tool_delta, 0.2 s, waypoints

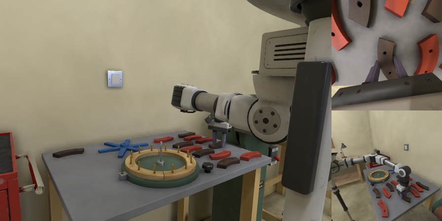R 282 336 1092, 0 100 0, -71 0 70, 37. Base. Camera 351, 0 15 99, 100 -3 0

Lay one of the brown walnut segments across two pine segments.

R500500500500500501463 B500500500
